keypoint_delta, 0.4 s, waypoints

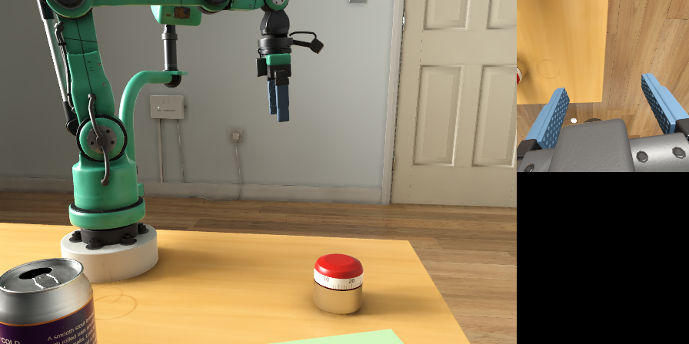R 35 53 740, 6 100 7, -12 -7 99, 76. Camera 289, 0 21 98, 100 0 0

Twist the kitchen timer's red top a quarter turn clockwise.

R488519428477508526594480498
